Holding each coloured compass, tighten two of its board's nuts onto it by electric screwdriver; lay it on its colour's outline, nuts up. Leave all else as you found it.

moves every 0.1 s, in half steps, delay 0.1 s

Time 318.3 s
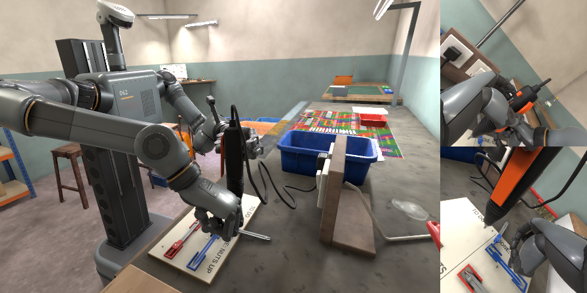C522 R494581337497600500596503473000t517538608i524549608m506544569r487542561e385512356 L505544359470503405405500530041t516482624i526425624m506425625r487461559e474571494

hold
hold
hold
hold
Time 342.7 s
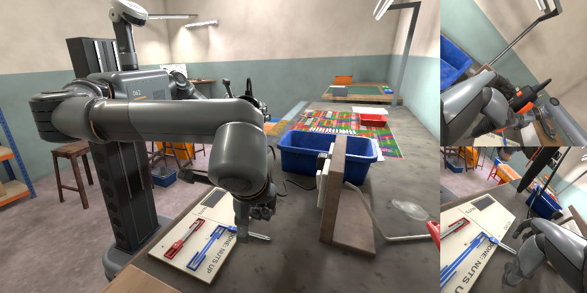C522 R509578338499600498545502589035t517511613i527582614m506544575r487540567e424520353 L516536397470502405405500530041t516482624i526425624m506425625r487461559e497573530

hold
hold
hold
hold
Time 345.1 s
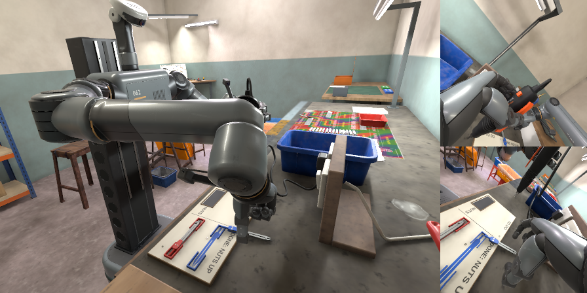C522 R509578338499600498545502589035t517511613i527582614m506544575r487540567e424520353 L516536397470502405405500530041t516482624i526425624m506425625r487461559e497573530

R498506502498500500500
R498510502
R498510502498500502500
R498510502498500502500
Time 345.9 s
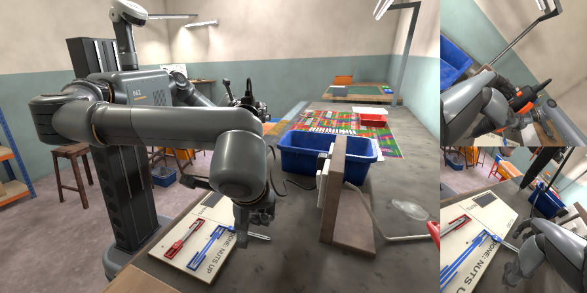C522 R509583338498600496546505589035t517511613i527582614m506544575r487540567e423521352 L516535397470502405405500530041t516482624i526425624m506425625r487461559e497573530

R500510502
R500510502498500500500
R500510502
R498510502498500500500
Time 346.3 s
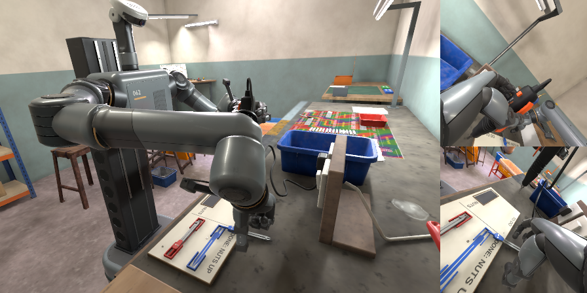C522 R509585339498600494545506589035t517511613i527582614m506544575r487540567e423522352 L516536397470502405405500530041t516482624i526425624m506425625r487461559e497573530

R498512502
R500512500
R500510500
R500508502
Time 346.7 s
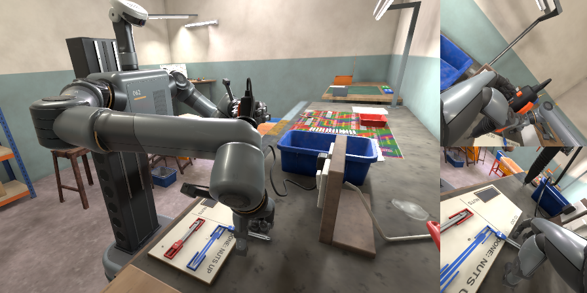C522 R509588339498600494545506589035t517511613i527582614m506544575r487540567e423523352 L516536397470502405405500530041t516482624i526425624m506425625r487461559e497573530

R500506502
R500504502
R498504500
R500498500
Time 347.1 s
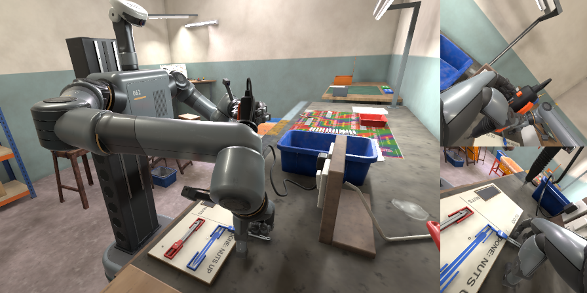C522 R509589339498600494545506589035t517511613i527582614m506544575r487540567e423524352 L516535397470502405405500530041t516482624i526425624m506425625r487461559e497573530

R500498500
hold
hold
hold
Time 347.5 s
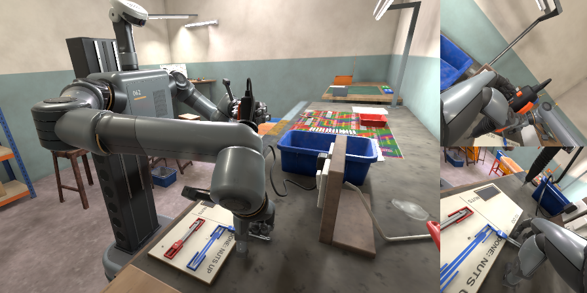C522 R509589339498600494545506589035t517511613i527582614m506544575r487540567e423524353 L516536397470502405405500530041t516482624i526425624m506425625r487461559e497573530

hold
hold
hold
hold
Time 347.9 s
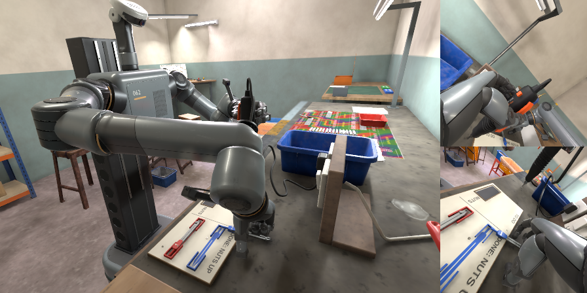C522 R509589339498600494545506589035t517511613i527582614m506544575r487540567e423524353 L516535397470502405405500530041t516482624i526425624m506425625r487461559e497573530

hold
hold
hold
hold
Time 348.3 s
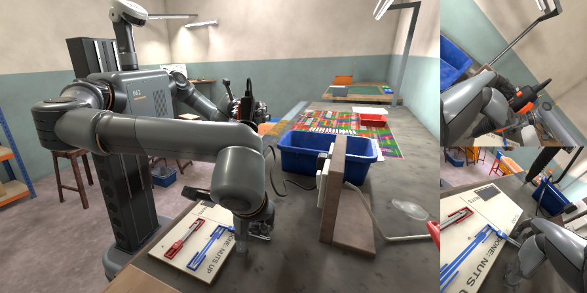C522 R509589339498600494545506589035t517511613i527582614m506544575r487540567e423524353 L516535397470502405405500530041t516482624i526425624m506425625r487461559e497573530

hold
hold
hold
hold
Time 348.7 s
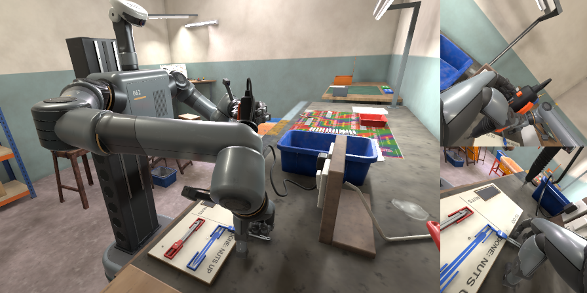C522 R509589339498600494545506589035t517511613i527582614m506544575r487540567e423524353 L516535397470502405405500530041t516482624i526425624m506425625r487461559e497573530

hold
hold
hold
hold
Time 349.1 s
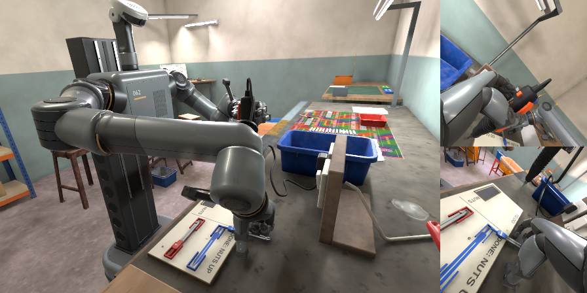C522 R509589339498600494545506589035t517511613i527582614m506544575r487540567e423524353 L516535397470502405405500530041t516482624i526425624m506425625r487461559e497573530

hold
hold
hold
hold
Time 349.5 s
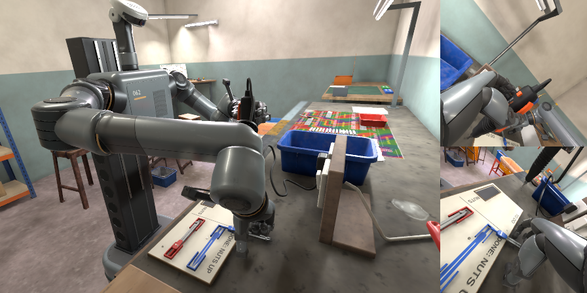C522 R509589339498600494545506589035t517511613i527582614m506544575r487540567e423524353 L516535397470502405405500530041t516482624i526425624m506425625r487461559e497573530

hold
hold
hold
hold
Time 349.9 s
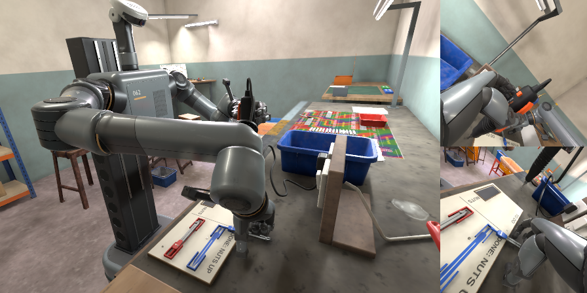C522 R509589339498600494545506589035t517511613i527582614m506544575r487540567e423524353 L516535397470502405405500530041t516482624i526425624m506425625r487461559e497573530

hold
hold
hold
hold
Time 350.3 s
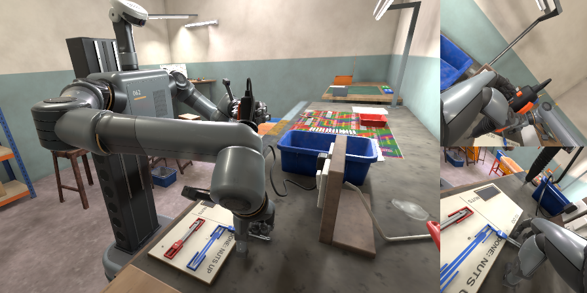C522 R509589339498600494545506589035t517511613i527582614m506544575r487540567e423524353 L516535397470502405405500530041t516482624i526425624m506425625r487461559e497573530

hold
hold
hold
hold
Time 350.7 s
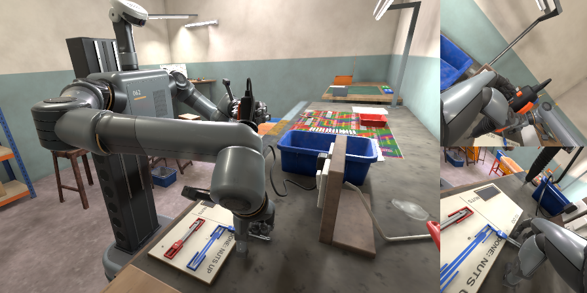C522 R509589339498600494545506589035t517511613i527582614m506544575r487540567e423524353 L516535397470502405405500530041t516482624i526425624m506425625r487461559e497573530

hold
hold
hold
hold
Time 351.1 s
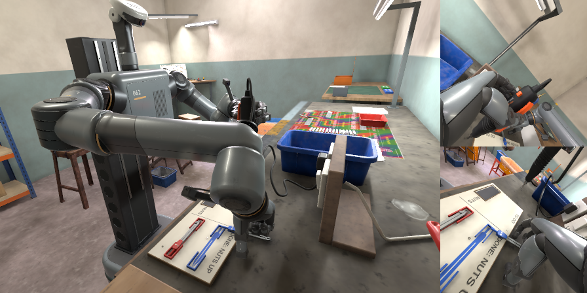C522 R509589339498600494545506589035t517511613i527582614m506544575r487540567e423524353 L516535397470502405405500530041t516482624i526425624m506425625r487461559e497573530

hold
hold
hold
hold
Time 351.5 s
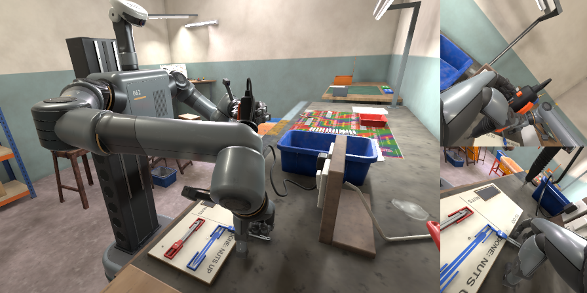C522 R509589339498600494545506589035t517511613i527582614m506544575r487540567e423524353 L516535397470502405405500530041t516482624i526425624m506425625r487461559e497573530

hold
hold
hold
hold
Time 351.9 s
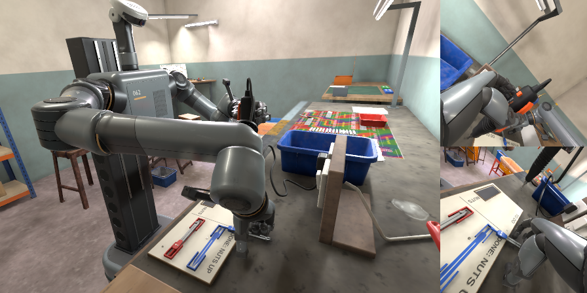C522 R509589339498600494545506589035t517511613i527582614m506544575r487540567e423524353 L516535397470502405405500530041t516482624i526425624m506425625r487461559e497573530

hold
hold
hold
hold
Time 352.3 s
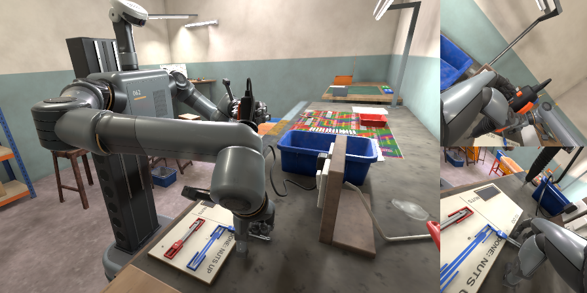C522 R509589339498600494545506589035t517511613i527582614m506544575r487540567e423524353 L516535397470502405405500530041t516482624i526425624m506425625r487461559e497573530

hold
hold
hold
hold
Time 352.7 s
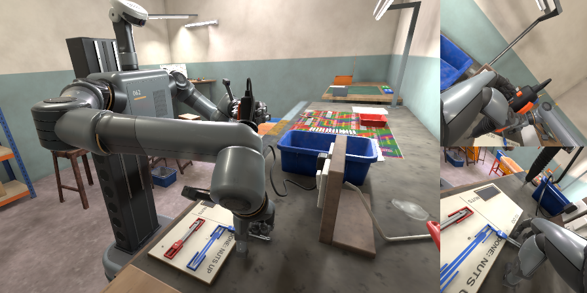C522 R509589339498600494545506589035t517511613i527582614m506544575r487540567e423524353 L516535397470502405405500530041t516482624i526425624m506425625r487461559e497573530

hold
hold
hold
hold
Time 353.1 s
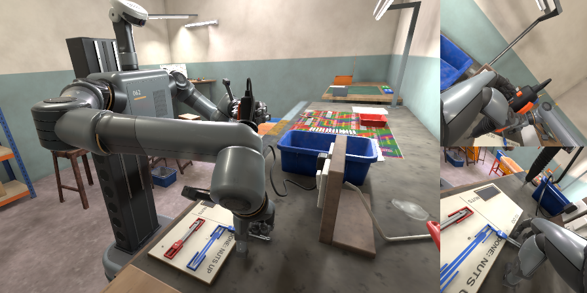C522 R509589339498600494545506589035t517511613i527582614m506544575r487540567e423524353 L516535397470502405405500530041t516482624i526425624m506425625r487461559e497573530

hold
R496498498
R494498495
R494498495
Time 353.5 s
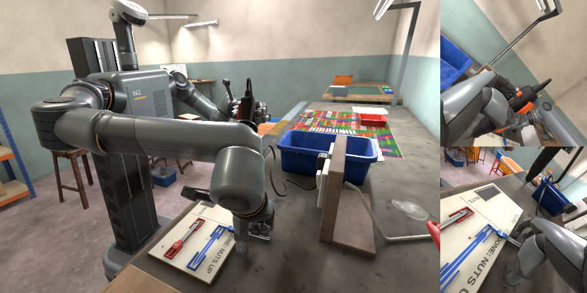C522 R509589338498600494545506589035t517511613i527582614m506544575r487540567e423524352 L516536397470502405405500530041t516482624i526425624m506425625r487461559e497573530

R494498495
R496496496
R498496496
R498494498
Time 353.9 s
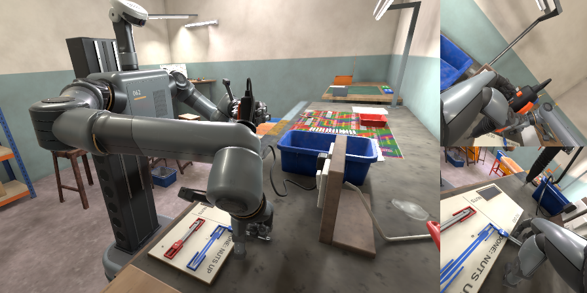C522 R508588337498600494545506589035t517511613i527582614m506544575r487540567e423524352 L516535397470502405405500530041t516482624i526425624m506425625r487461559e497573530

R498494498
R498494496
R498496496
R498496496
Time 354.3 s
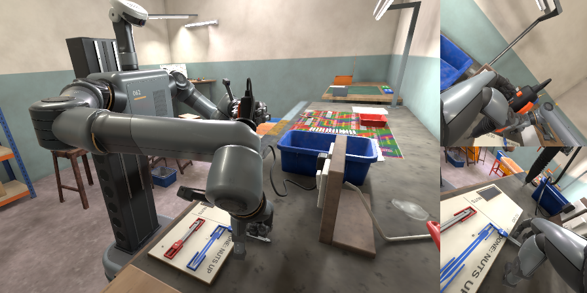C522 R508587336498600494545506589035t517511613i527582614m506544575r487540567e423523352 L516535397470502405405500530041t516482624i526425624m506425625r487461559e497573530

R496496496
R496494496
R496496496
hold
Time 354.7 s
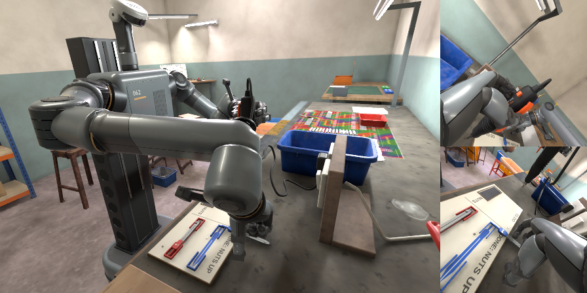C522 R507586335498600494545506589035t517511613i527582614m506544575r487540567e423523352 L516535397470502405405500530041t516482624i526425624m506425625r487461559e497573530

hold
R500498500
hold
hold
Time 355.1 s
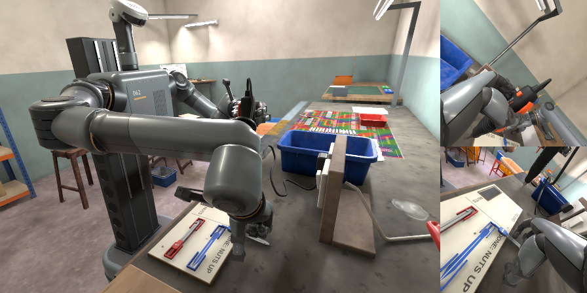C522 R507586335498600494545506589035t517511613i527582614m506544575r487540567e423523352 L516535397470502405405500530041t516482624i526425624m506425625r487461559e497573530

hold
hold
hold
hold
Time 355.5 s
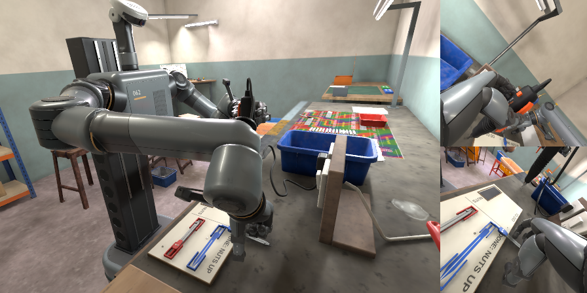C522 R507586335498600494545506589035t517511613i527582614m506544575r487540567e423523352 L516536397470502405405500530041t516482624i526425624m506425625r487461559e497573530

hold
hold
hold
hold
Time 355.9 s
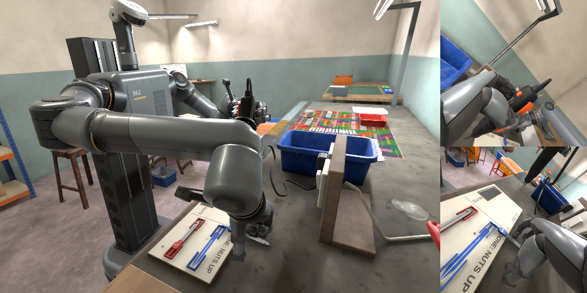C522 R507586335498600494545506589035t517511613i527582614m506544575r487540567e423523352 L516536397470502405405500530041t516482624i526425624m506425625r487461559e497573530

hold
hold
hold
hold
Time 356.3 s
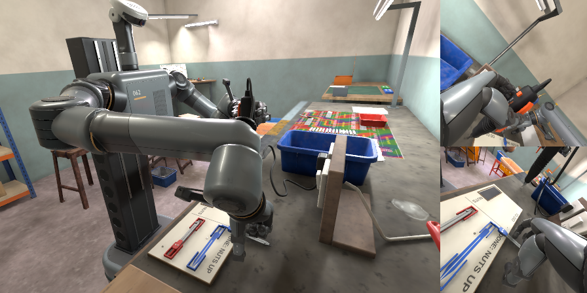C522 R507586335498600494545506589035t517511613i527582614m506544575r487540567e423523352 L516535397470502405405500530041t516482624i526425624m506425625r487461559e497573530

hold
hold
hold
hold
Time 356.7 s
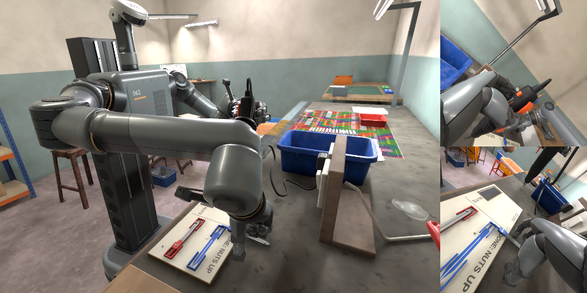C522 R507586335498600494545506589035t517511613i527582614m506544575r487540567e423523352 L516536397470502405405500530041t516482624i526425624m506425625r487461559e497573530

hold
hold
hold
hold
